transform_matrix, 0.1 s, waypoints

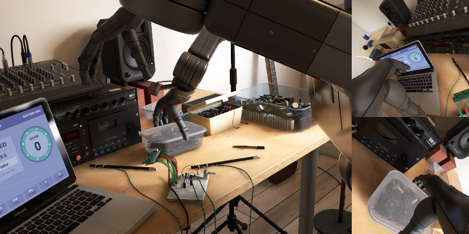R 431 -310 59, -5 -5 -100, 64 -77 1, 96, tips 15 -22 118, 21 116 119, 4 116 119, -13 114 118, -28 109 99. L 502 -52 286, 0 0 -100, -100 0 0, 96, tips 15 12 123, 21 -106 124, 4 -106 125, -13 -107 122, -28 -104 102. Camera 324 667 442, 9 -94 -33, -100 -7 -7
right matrix: 0.765 0.642 -0.049 0.431 0.640 -0.766 -0.050 -0.310 -0.070 0.007 -0.998 0.059; gripper: 0.096; thumb: 0.015 -0.022 0.118; index: 0.021 0.116 0.119; middle: 0.004 0.116 0.119; ring: -0.013 0.114 0.118; little: -0.028 0.109 0.099
left matrix: 0.001 -1.000 -0.001 0.502 -1.000 -0.001 0.002 -0.052 -0.002 0.001 -1.000 0.286; gripper: 0.096; thumb: 0.015 0.012 0.123; index: 0.021 -0.106 0.124; middle: 0.004 -0.106 0.125; ring: -0.013 -0.107 0.122; little: -0.028 -0.104 0.102

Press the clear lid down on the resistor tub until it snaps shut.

right matrix: 0.752 0.657 -0.046 0.441 0.656 -0.753 -0.051 -0.320 -0.068 0.008 -0.998 0.056; thumb: 0.014 -0.016 0.120; index: 0.021 0.109 0.121; ring: -0.013 0.112 0.119; little: -0.028 0.111 0.098
left matrix: 0.001 -1.000 0.000 0.502 -1.000 -0.001 0.002 -0.052 -0.002 0.000 -1.000 0.286
